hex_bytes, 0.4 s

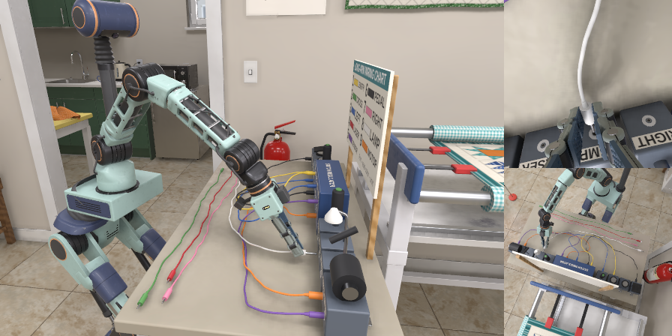R 113 498 750, 49 87 -7, 13 1 99, 14. Base. Camera 548, 0 35 94, 100 0 0

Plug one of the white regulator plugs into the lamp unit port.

74A7F9866800800800FFB800800800
